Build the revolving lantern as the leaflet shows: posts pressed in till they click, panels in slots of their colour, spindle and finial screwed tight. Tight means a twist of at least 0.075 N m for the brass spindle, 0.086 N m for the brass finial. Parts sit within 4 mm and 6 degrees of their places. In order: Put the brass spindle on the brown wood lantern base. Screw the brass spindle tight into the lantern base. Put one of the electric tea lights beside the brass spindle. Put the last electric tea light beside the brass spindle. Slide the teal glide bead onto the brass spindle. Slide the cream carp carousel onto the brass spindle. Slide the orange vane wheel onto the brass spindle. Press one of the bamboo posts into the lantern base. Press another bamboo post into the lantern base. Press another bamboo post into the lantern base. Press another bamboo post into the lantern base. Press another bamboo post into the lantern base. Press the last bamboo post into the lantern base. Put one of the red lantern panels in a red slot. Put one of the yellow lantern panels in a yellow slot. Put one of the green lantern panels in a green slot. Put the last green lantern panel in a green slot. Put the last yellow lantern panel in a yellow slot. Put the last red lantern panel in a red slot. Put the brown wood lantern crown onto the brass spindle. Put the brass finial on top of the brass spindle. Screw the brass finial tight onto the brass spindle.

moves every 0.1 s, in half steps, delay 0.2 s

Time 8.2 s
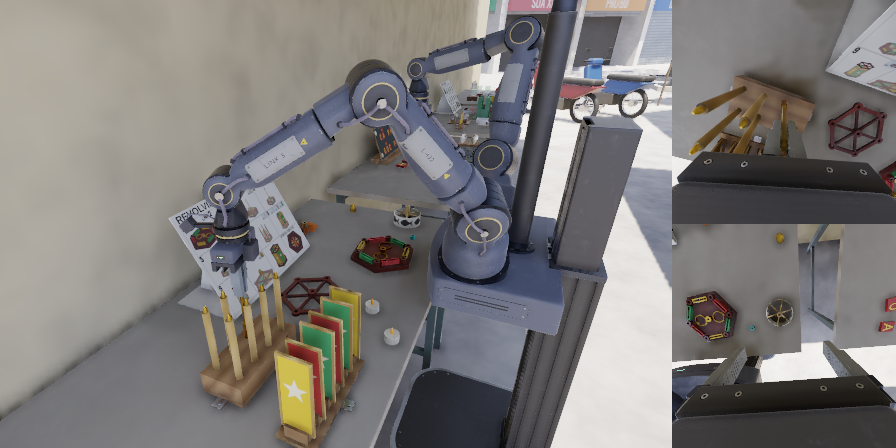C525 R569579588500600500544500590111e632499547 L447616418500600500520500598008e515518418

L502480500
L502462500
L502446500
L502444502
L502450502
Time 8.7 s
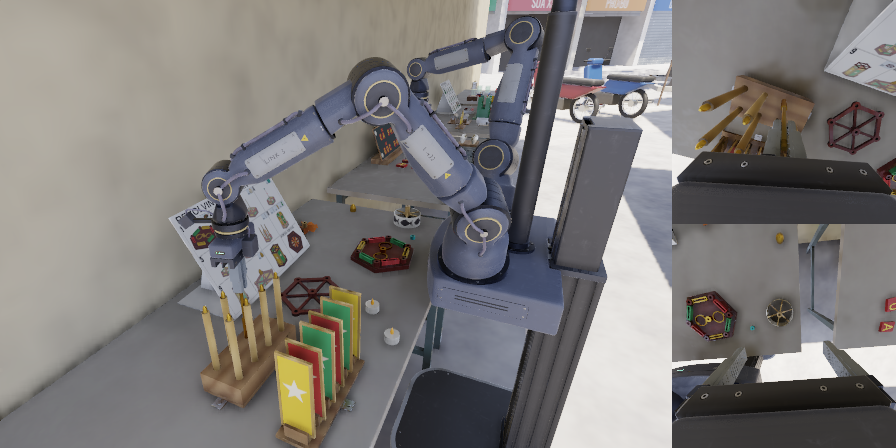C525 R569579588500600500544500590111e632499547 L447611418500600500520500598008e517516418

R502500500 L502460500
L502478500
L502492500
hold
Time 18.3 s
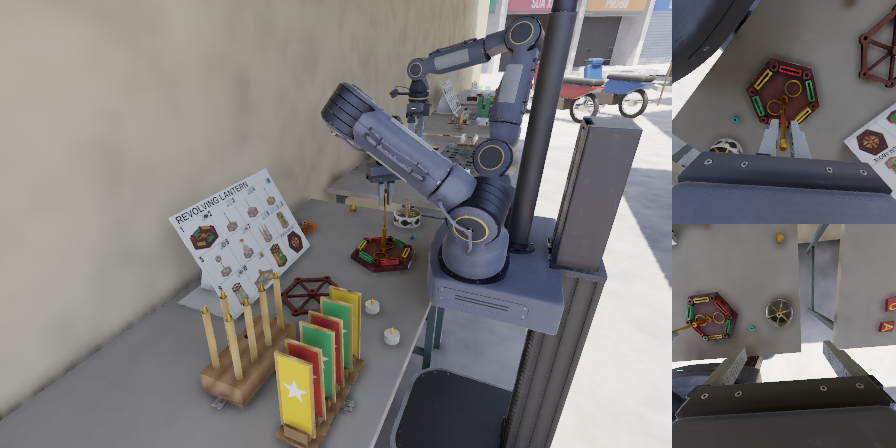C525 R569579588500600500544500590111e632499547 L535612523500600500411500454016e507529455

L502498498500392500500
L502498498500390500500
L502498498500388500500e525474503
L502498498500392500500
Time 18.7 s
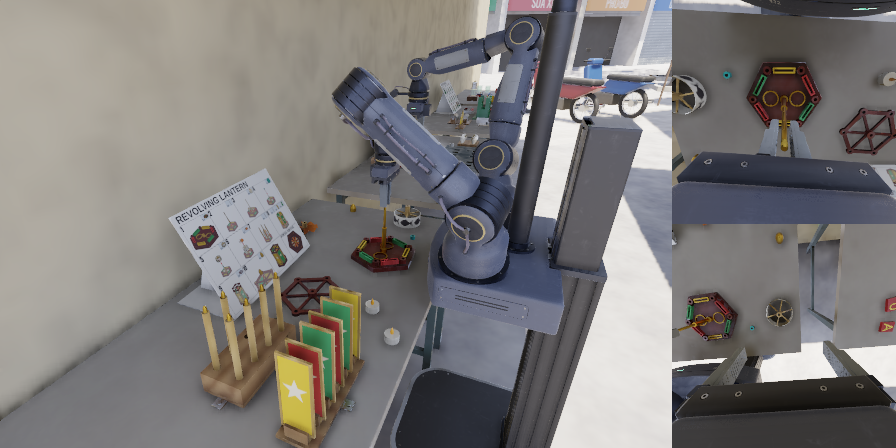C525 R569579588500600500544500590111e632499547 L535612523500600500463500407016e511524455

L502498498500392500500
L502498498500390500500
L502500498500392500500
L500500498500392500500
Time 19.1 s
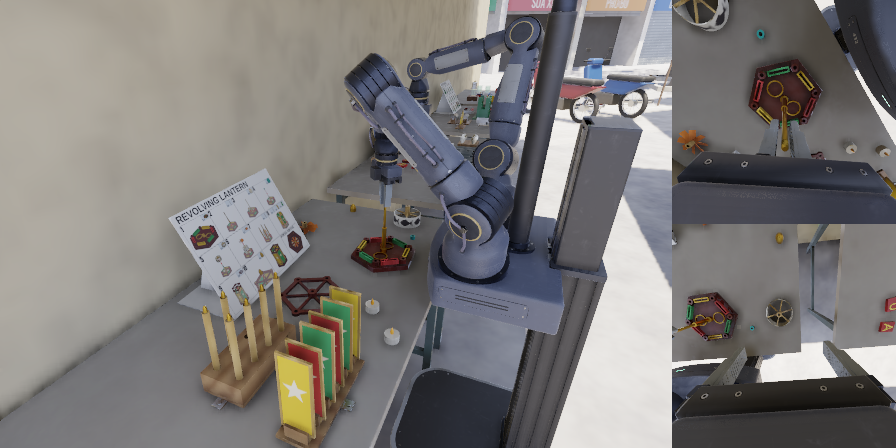C525 R569579588500600500544500590111e632499547 L535612523500600500552500415016e519516456

L500498498500392500500
L502498498500392500500e526484507
L502498498500390500500
L502498498500390500500
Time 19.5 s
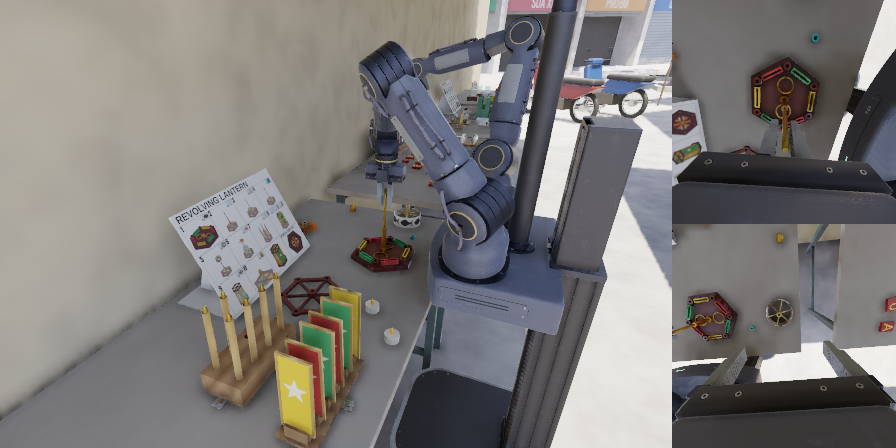C525 R569579588500600500544500590111e632499547 L535612523500600500595500470016e524513457

L502498498500390500500
L502498498500390500500
L500498498500390500500
L500498498500392500500
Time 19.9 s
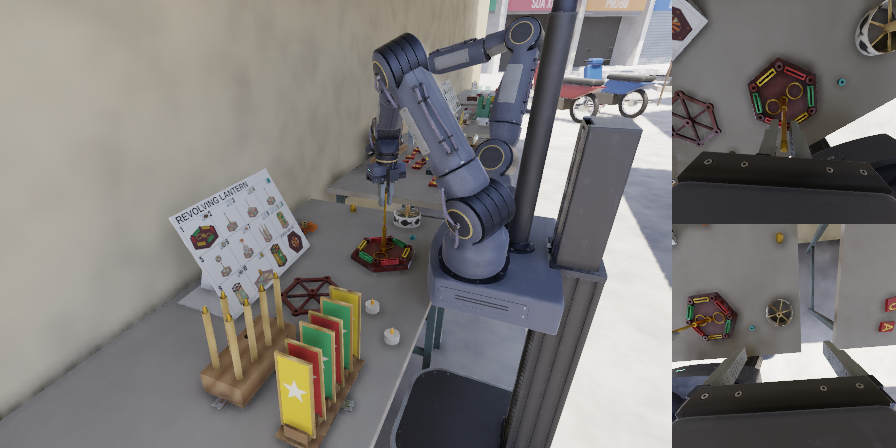C525 R569579588500600500544500590111e632499547 L535612523500600500581500559016e533508459

L502500498500390500500
L502498498500390500500
L502498498500390500500
L502498498500394500500
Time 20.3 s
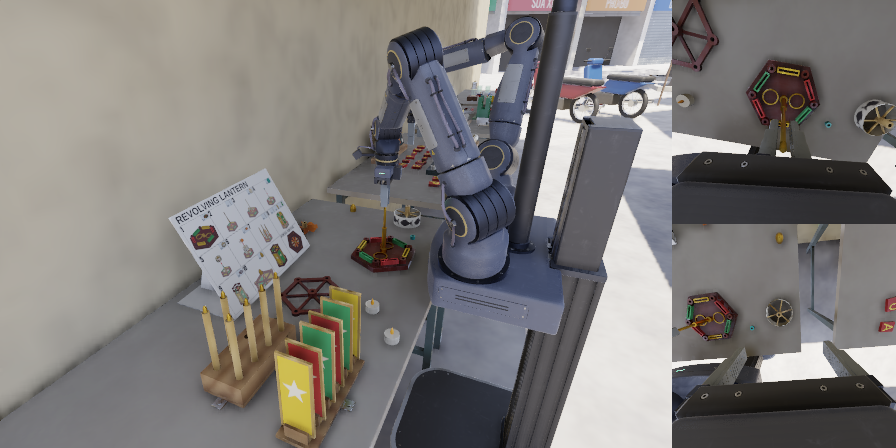C525 R569579588500600500544500590111e632499547 L535612523500600500511500599016e541505462

L502500498500390500500e529492510
L500498498502392500500
L499498496500390502500
L501498496500398500500
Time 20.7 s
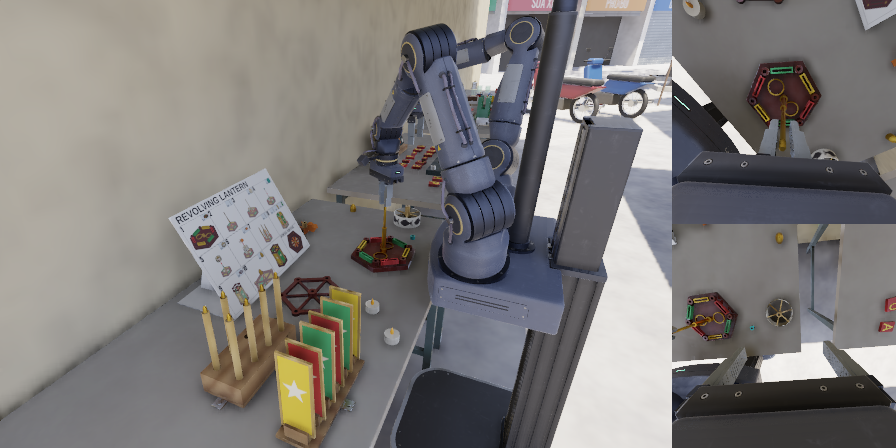C525 R569579588500600500544500590111e632499547 L535612523500600500444500583016e546504464

L502500498500438500500
L502500498500476500500
hold
hold
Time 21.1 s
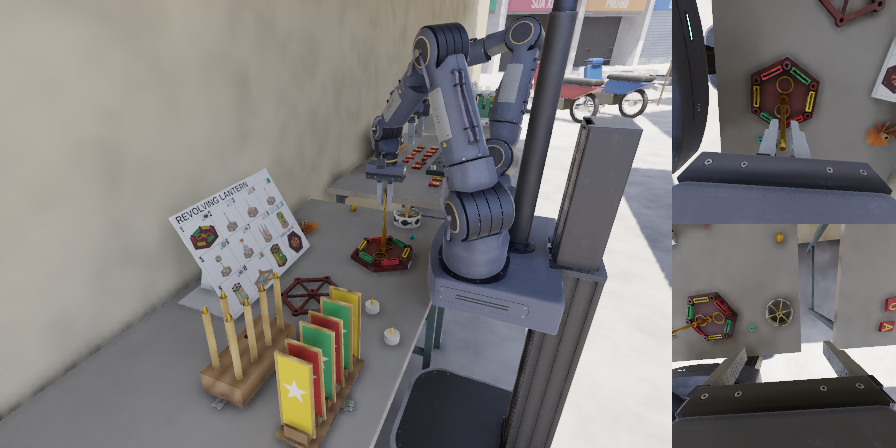C525 R569579588500600500544500590111e632499547 L535612523500600500407500537016e553503466

L501498496500502500485
hold
hold
L500500498
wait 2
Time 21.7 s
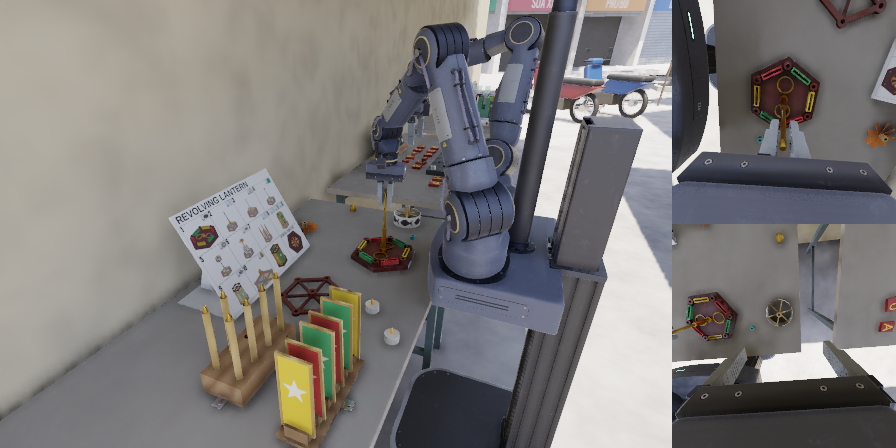C525 R569579588500600500544500590111e632499547 L535612523501600500407501537008e553503466

L500500498500508502500
L500500498500546502500
L500500498500586500500
L500500498500604500500
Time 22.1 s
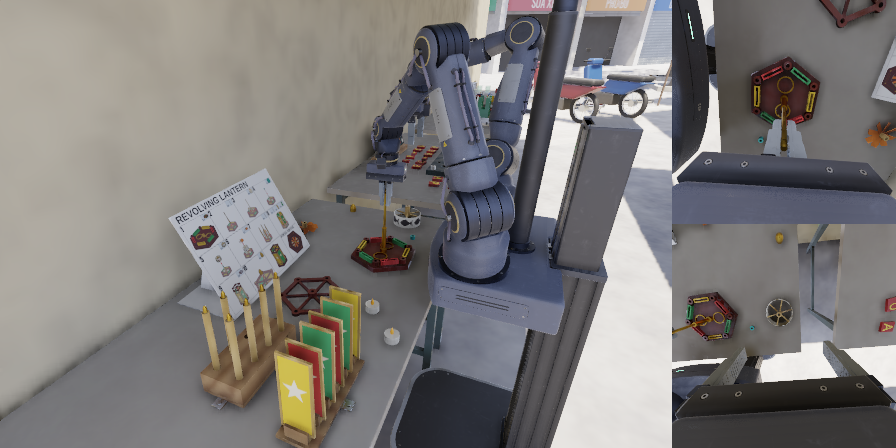C525 R569579588500600500544500590111e632499547 L535612523500600500410500544007e552503465

L500500498500610500500
L500500498500608500500
L500500498500608500500
L500500498500610500500
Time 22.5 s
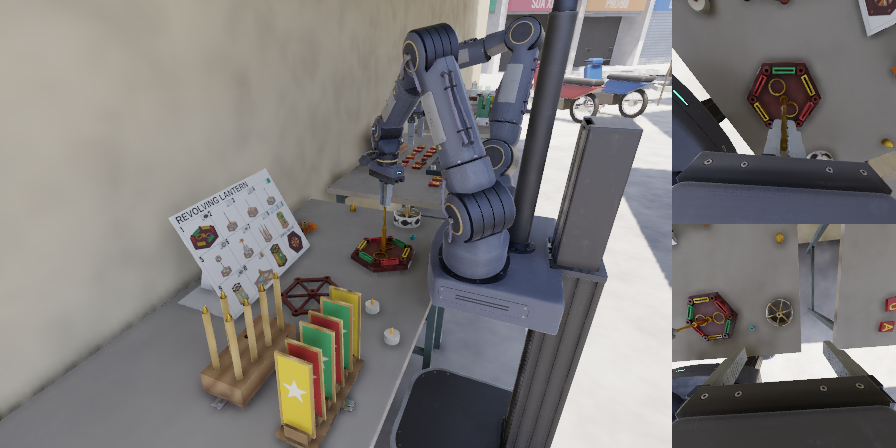C525 R569579588500600500544500590111e632499547 L535612523500600500466500594007e544504463

L500500498500610500500e458514487
L500500498500610500500
L500500498500610500500
L500500500500610500500
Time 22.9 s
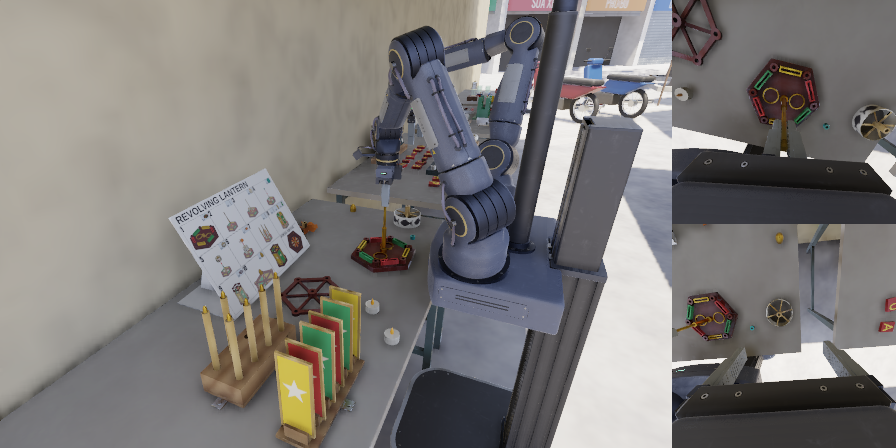C525 R569579588500600500544500590111e632499547 L535612523500600500536500593007e538506461

L500500500500612500500
L500500498500608500500
L500500498500610500500
L500500500500610500500
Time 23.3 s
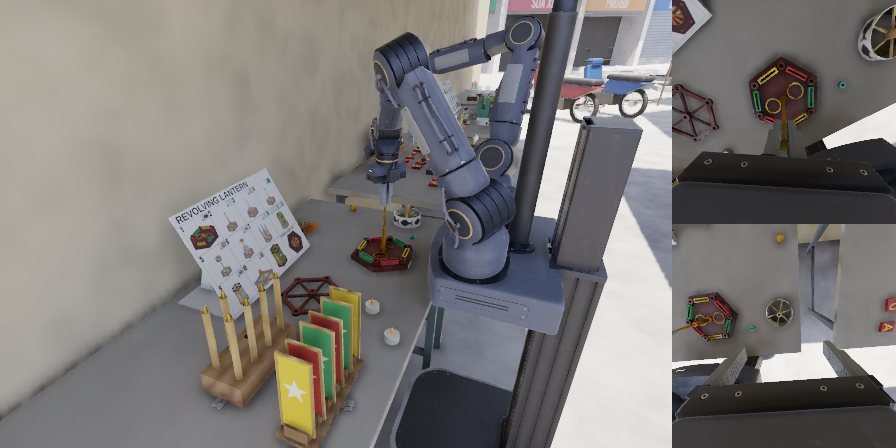C525 R569579588500600500544500590111e632499547 L535612523500600500596500527007e529510458

L500500500500608500500
L500500500500610500500
L502500498500610500500e461526492
L502500498500612500500
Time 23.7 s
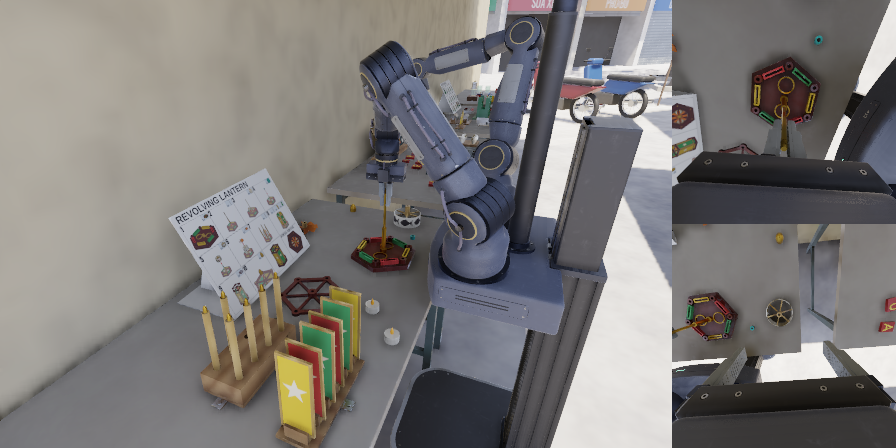C525 R569579588500600500544500590111e632499547 L535612523500600500590500456007e524513457

L502500498500610500500
L502500500500610500500
L502500500500608500500
L502500500500608500500
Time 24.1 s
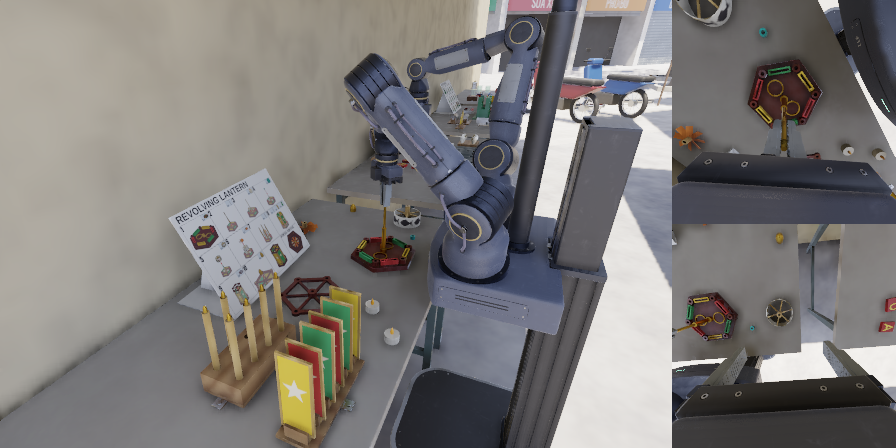C525 R569579588500600500544500590111e632499547 L535612523500600500518500402007e515520455

L502500498500610500500
L502500498502608500500
L502500498500610500500e469538497
L502500500500610500500
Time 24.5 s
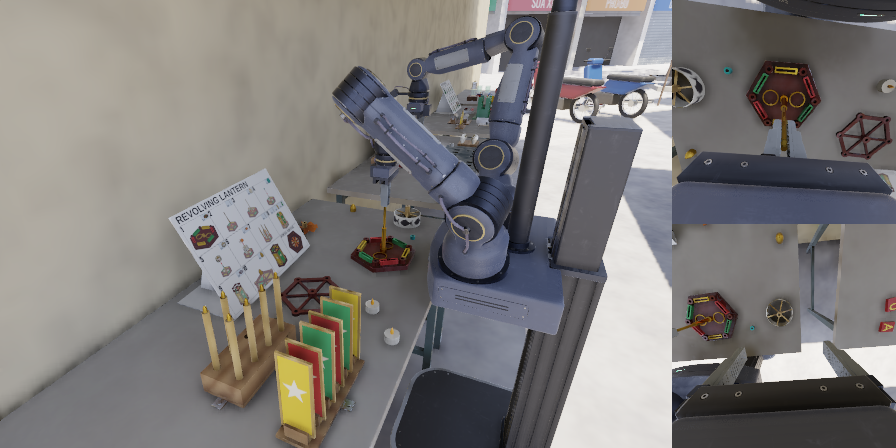C525 R569579588500600500544500590111e632499547 L535612523500600500440500420007e509526455

L502500498502610500500
L502500498502610500500
L502500500500602500500
L502500498500566500500
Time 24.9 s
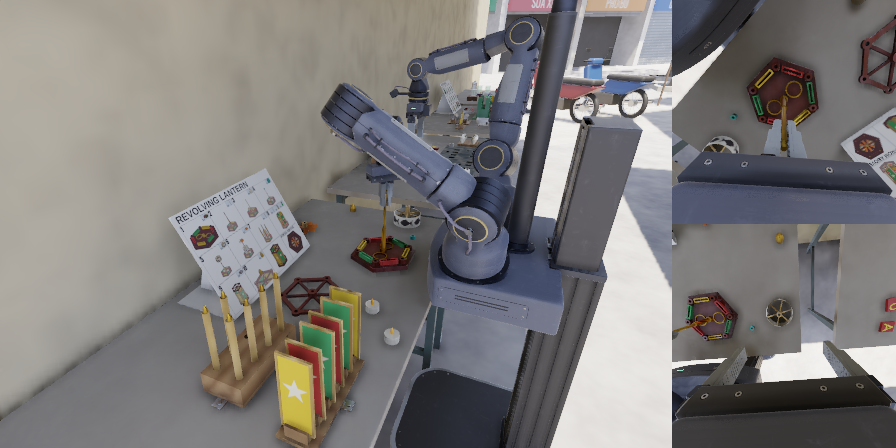C525 R569579588500600500544500590111e632499547 L535612523500600500401500488007e504533454

L502500498
hold
hold
L502500498500500500510
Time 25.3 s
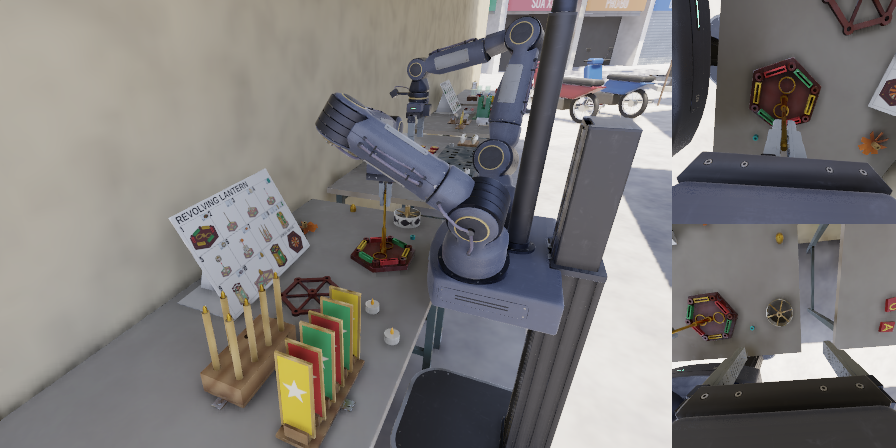C525 R569579588500600500544500590111e632499547 L535612523500600500404500528007e502535455

L502500498500500500508
hold
hold
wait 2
L502498498500492500500
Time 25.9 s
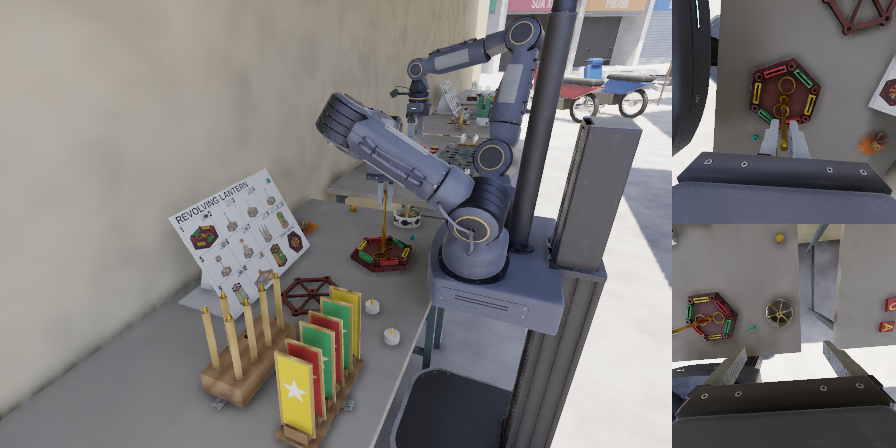C525 R569579588500600500544500590111e632499547 L535613523500600500404500528015e502535455

L502498498500454500500e504492499
L502498498500414500500
L500500498500394500500
L500500500500392500500
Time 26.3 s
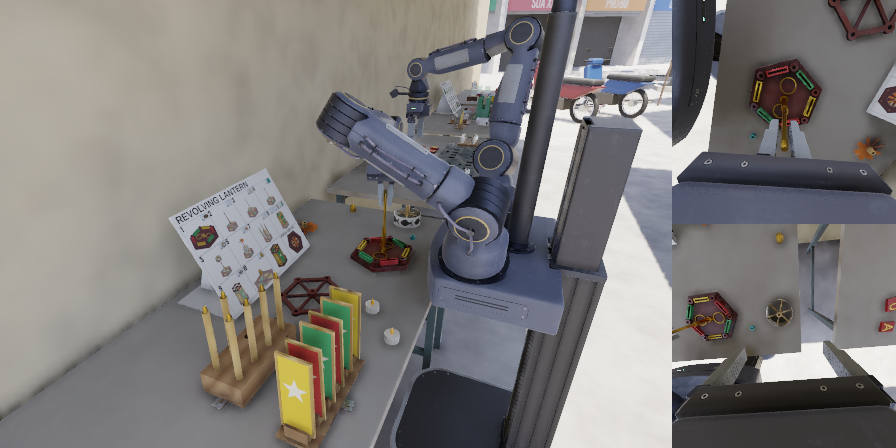C525 R569579588500600500544500590111e632499547 L535613523500600500400500504015e504533455

L502498498500390500500
L502498498500392500500e522472499
L502498498500390500500
L502498498500390502500
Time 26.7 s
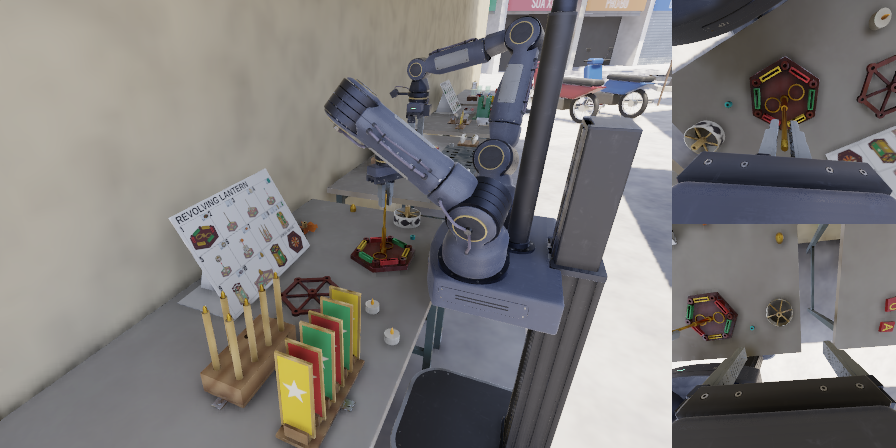C525 R569579588500600500544500590111e632499547 L535613523500600500429500430015e509526455

L502498498500390502500
L502498498500390500500
L500498498500388500500e523478503
L500498498500392500500
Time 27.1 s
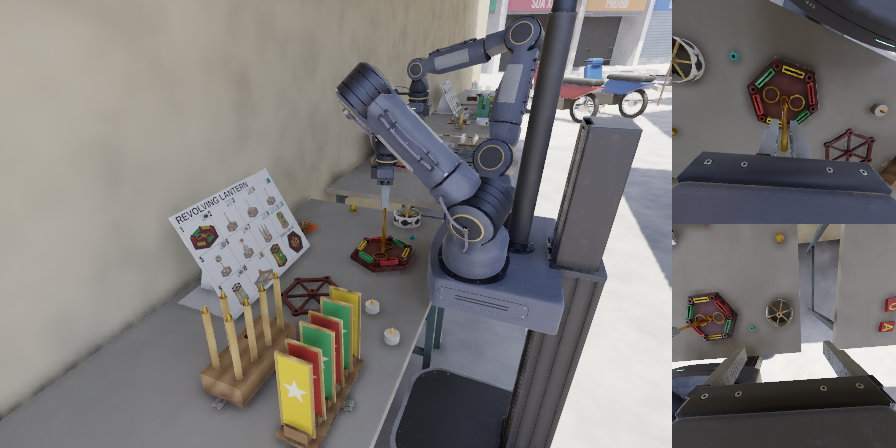C525 R569579588500600500544500590111e632499547 L535613523500600500492500400015e514521455

L502498498500392500500
L502498498500392500500
L502500498500392500500
L502500498500390500500
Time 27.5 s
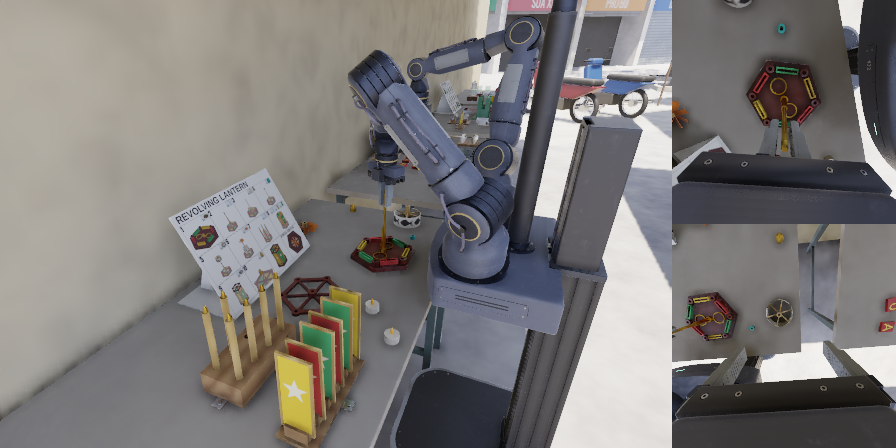C525 R569579588500600500544500590111e632499547 L535612523500600500575500434015e522515457

L502498498500392500500
L500498498500392500500
L500498498500390500500
L502498498500390500500
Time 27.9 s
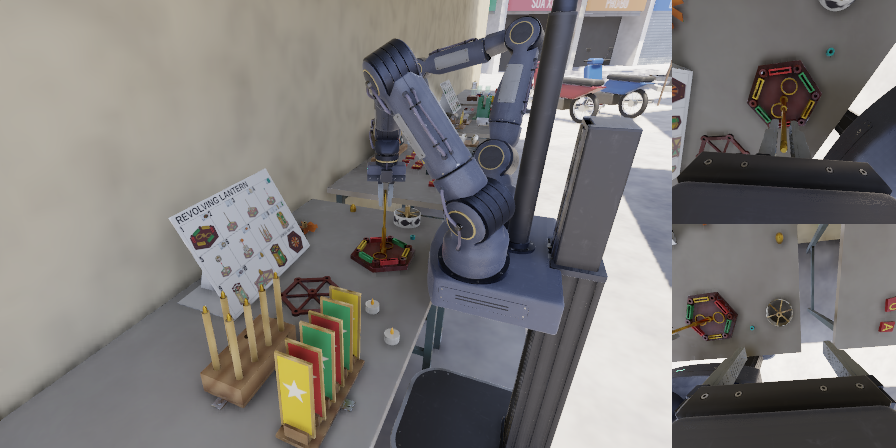C525 R569579588500600500544500590111e632499547 L535613523500600500599500510015e529510459

L502498498500390500500
L502500498500390500500e528488508
L502498498500390500500
L499498496500390500500
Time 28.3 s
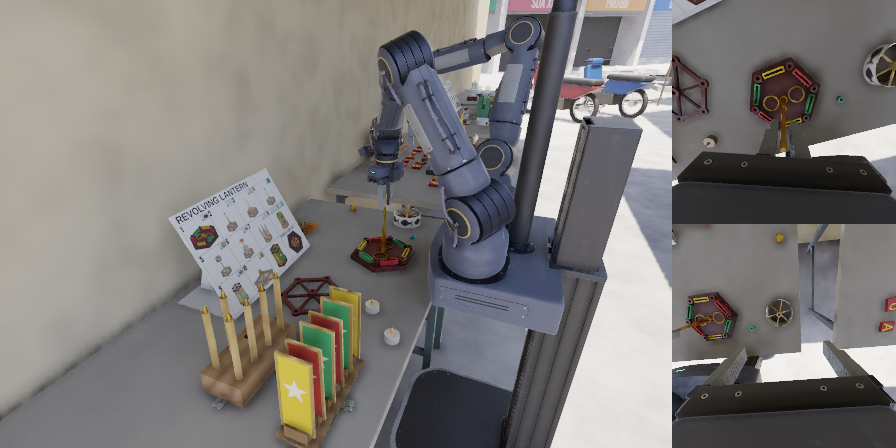C525 R569579588500600500544500590111e632499547 L535613523500600500560500580015e536507461

L500498498500390502500
L502498498500392502500
L502498498502392500500
L502500498502392500500
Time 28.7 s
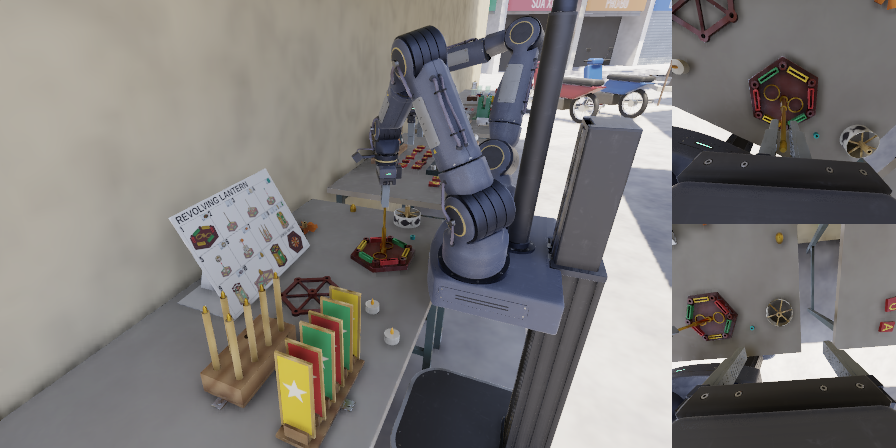C525 R569579588500600500544500590111e632499547 L535613523500600500481500598015e544505463

L501500496500392500500
L502498498500400500500e529496512
L500498498500438500500
L500500498500476500500
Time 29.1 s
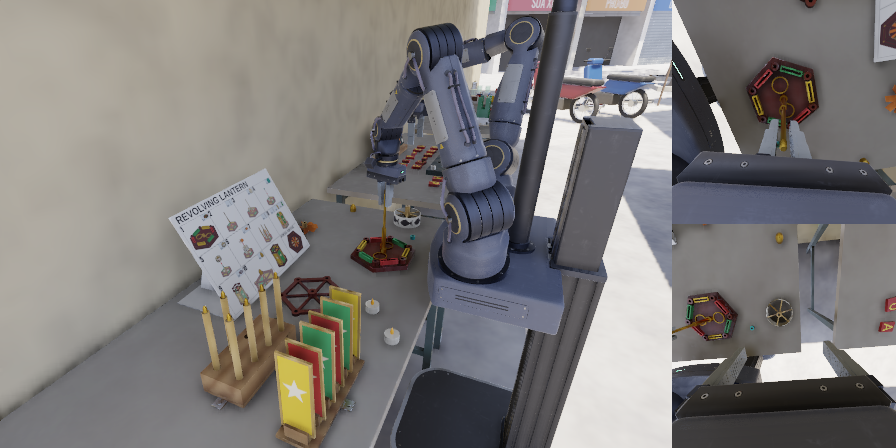C525 R569579588500600500544500590111e632499547 L535613523500600500416500554015e552503465

hold
hold
hold
hold
L501498496500500500485
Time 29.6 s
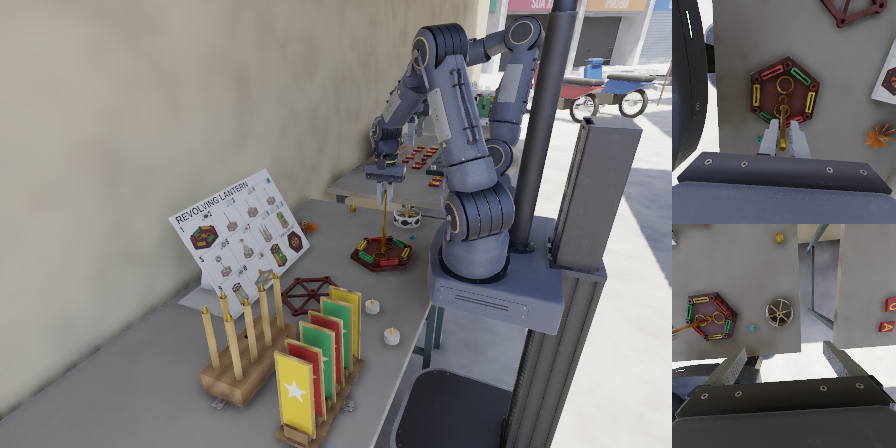C525 R569579588500600500544500590111e632499547 L535613523500600500407500537015e552503466

hold
hold
hold
hold
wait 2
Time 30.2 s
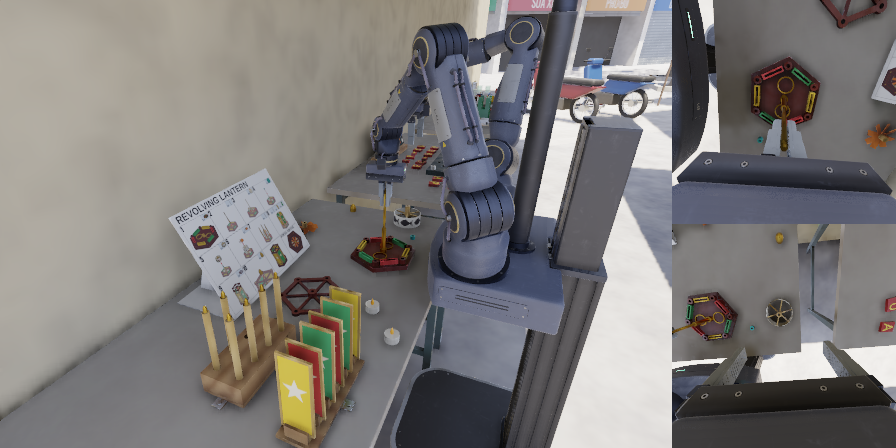C525 R569579588500600500544500590111e632499547 L535613523500600500407500537008e552503466

hold
L500498498500524500500
L500500498500568500500
L500500498500600500500
L500500498500610500500
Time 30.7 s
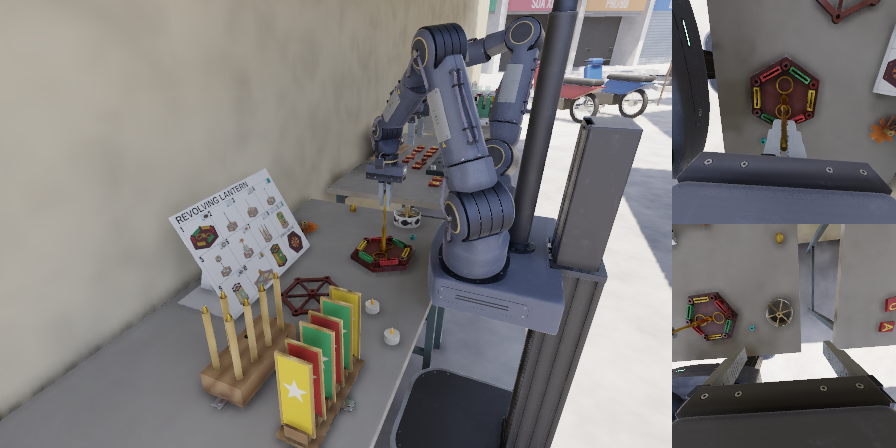C525 R569579588500600500544500590111e632499547 L535613523500600500418500557007e550503465

L500500498500610500500
L500500498500610500500
L500500498500610500500
L500500498500608500500
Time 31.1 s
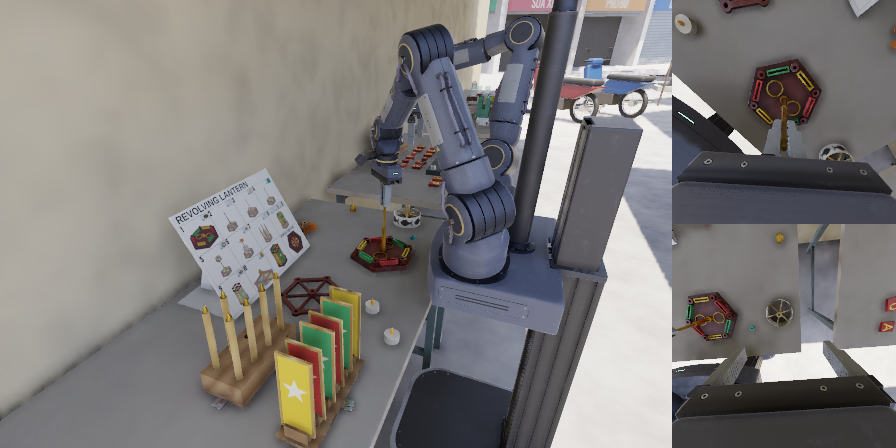C525 R569579588500600500544500590111e632499547 L535613523500600500487500599007e543505462

L500500498500610500500
L500500498500610500500e459516489
L502500498500612500500
L502500500500610500500
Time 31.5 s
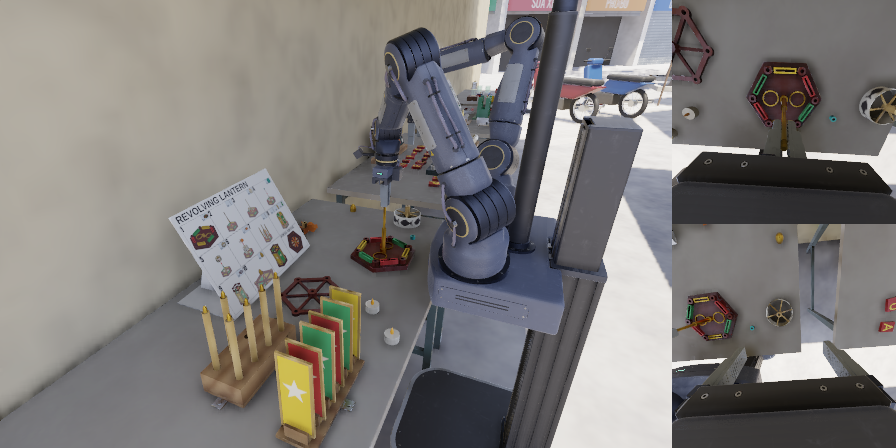C525 R569579588500600500544500590111e632499547 L535613523500600500563500577007e535507460

L502500500500610500500
L502500498500610500500
L502500498500608500500
L502500500500612500500
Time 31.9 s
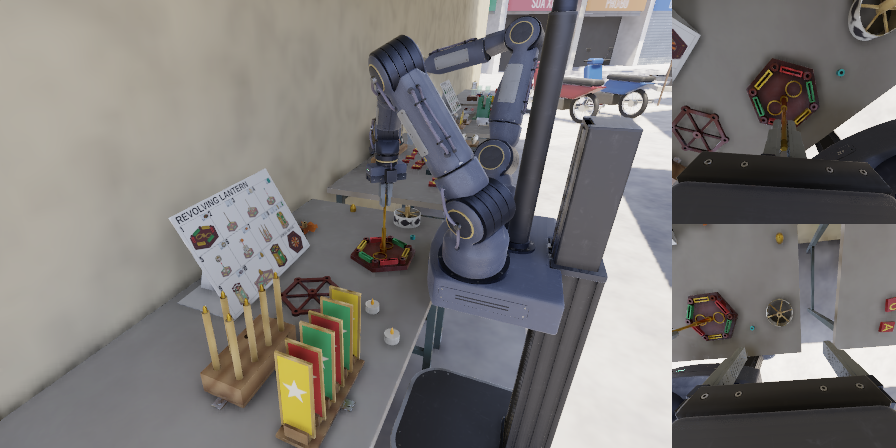C525 R569579588500600500544500590111e632499547 L535613523500600500600500507007e528511458

L502500500500612500500
L502500498500612500500
L502500498500610500500e464528494
L502500498500610500500
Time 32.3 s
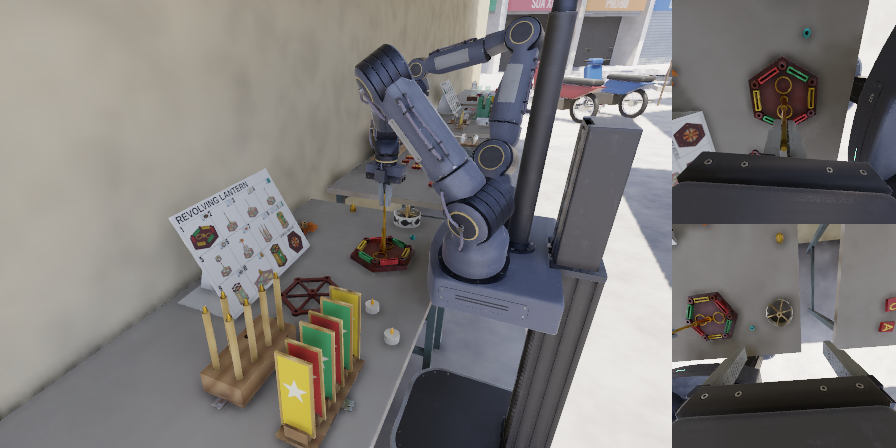C525 R569579588500600500544500590111e632499547 L535613523500600500572500431007e521515457

L502500498500610500500
L502500500500610500500
L502500500500608500500
L502500498500610500500
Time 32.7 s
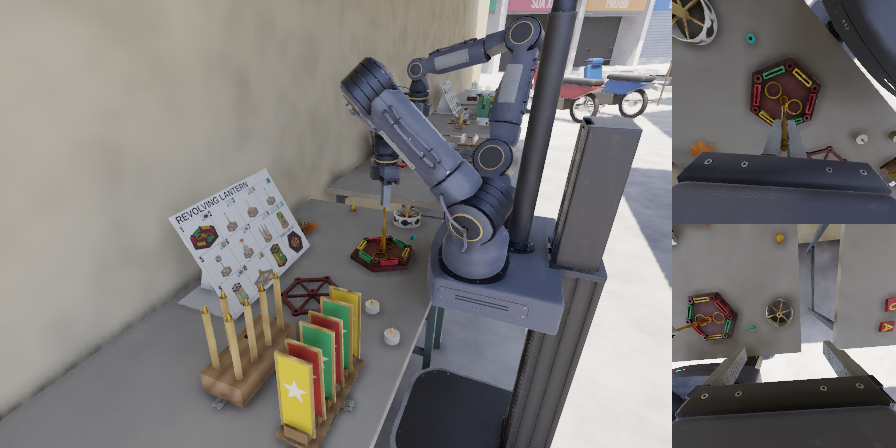C525 R569579588500600500544500590111e632499547 L535613523500600500498500400007e514521455

L502500498500610500500e469534497
L502500498500610500500
L502500498502608500500
L503500497502612500500
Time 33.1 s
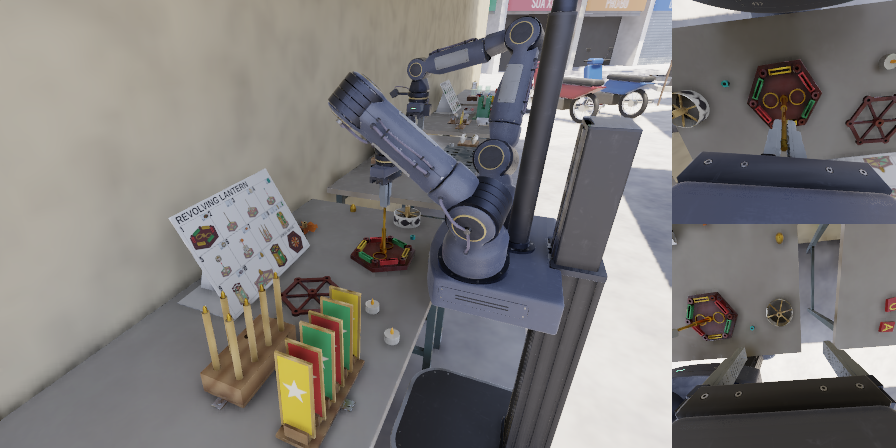C525 R569579588500600500544500590111e632499547 L535613523500600500426500433007e508528455

L504500499500610500500
L502500498500610500500e474538502
L502500498500584500500
L502500498500540500500
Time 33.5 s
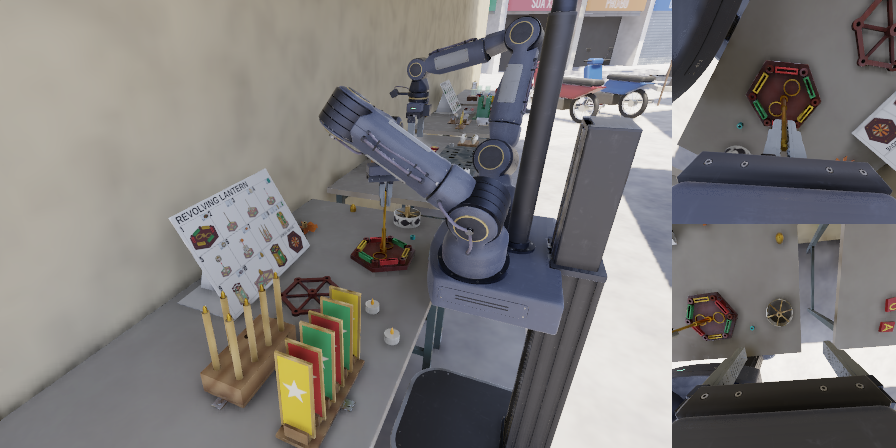C525 R569579588500600500544500590111e632499547 L535613523500600500401500510007e503535455

hold
hold
hold
hold
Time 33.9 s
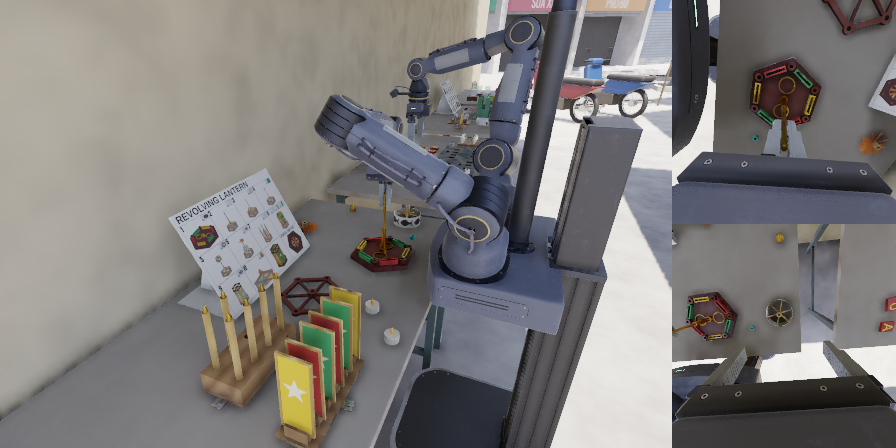C525 R569579588500600500544500590111e632499547 L535613523500600500404500528007e502536455

L502500498500500500510
L502500498500500500508
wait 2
L502498498500476500500
L502498498500432500500
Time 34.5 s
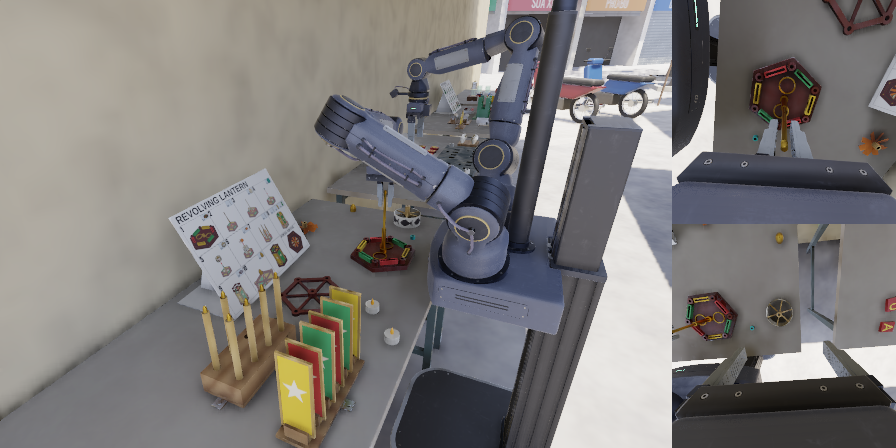C525 R569579588500600500544500590111e632499547 L535613523500600500404500528017e502536455

L502498500500402500500
L502498498500392500500
L502498498502390500500e520474498
L500498498502388500500
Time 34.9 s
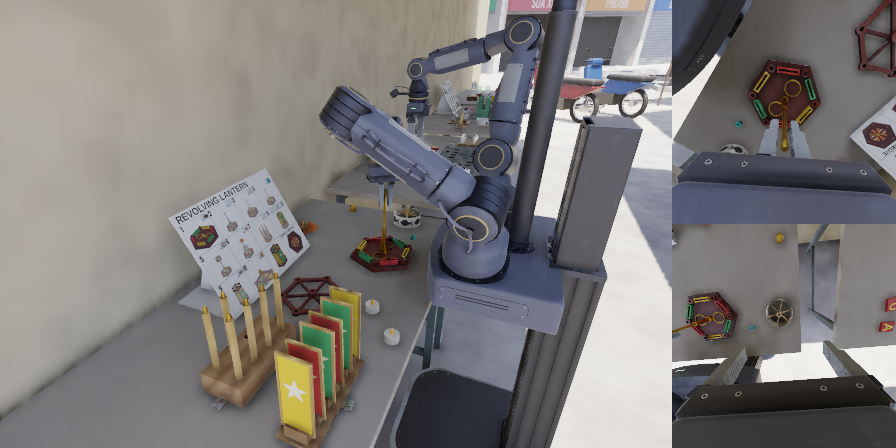C525 R569579588500600500544500590111e632499547 L535613523500600500406500465015e506530455

L500498498500392500500
L502498498500394500500
L502500498500392500500
L502500498500392500500
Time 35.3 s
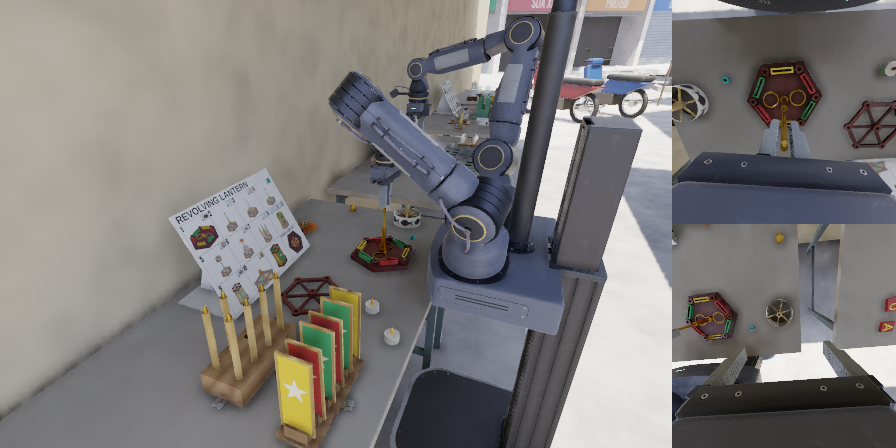C525 R569579588500600500544500590111e632499547 L535613523500600500463500407015e511524455

L502498498500392500500
L502498498500388500500e526478505
L502498498500392500500
L500498498500390500500
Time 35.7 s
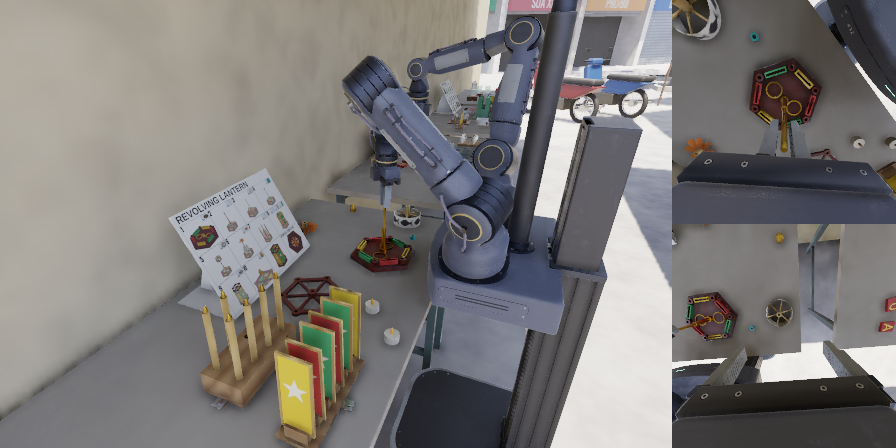C525 R569579588500600500544500590111e632499547 L535613523500600500543500410015e517518456

L502498498500390500500
L502498498500390500500
L502498498500390500500
L500498498500390500500
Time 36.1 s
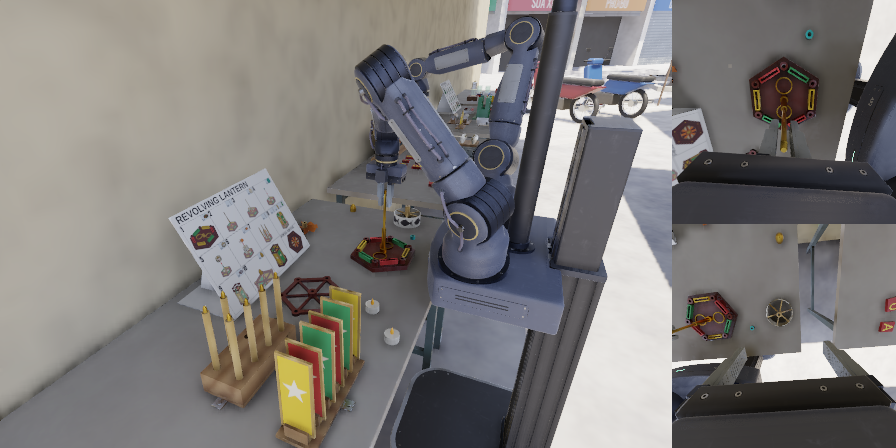C525 R569579588500600500544500590111e632499547 L535613523500600500595500470015e524513457

L500500498500390500500
L502500498500392500500
L502498498500392500500
L502498498502390500500
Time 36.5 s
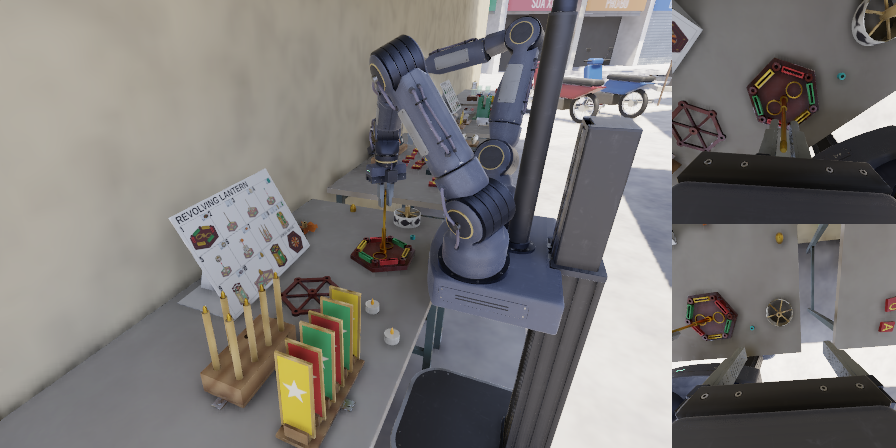C525 R569579588500600500544500590111e632499547 L535613523500600500587500550015e532509460

L502498498502390500500e526488507
L501498496500392500500
L499498496500390500500
L502498498500392500500
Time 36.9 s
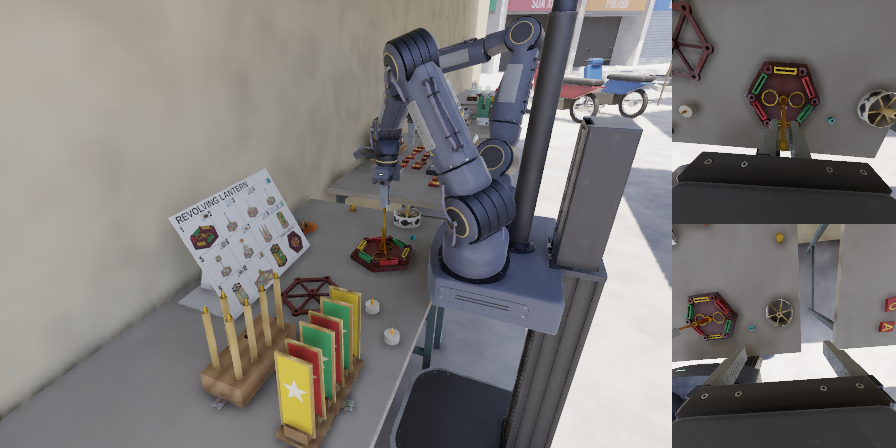C525 R569579588500600500544500590111e632499547 L535613523500600500522500597015e538506461

L502498498500392500500
L500500498500392500500
L502500498500392500500
L502498498500392500500
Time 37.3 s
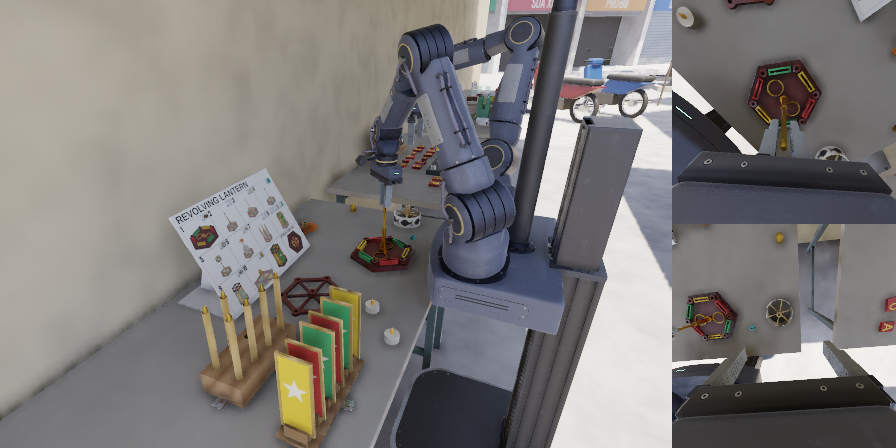C525 R569579588500600500544500590111e632499547 L535613523500600500443500582015e546504464

L502498498500416502500
L500498498500458502500
hold
hold
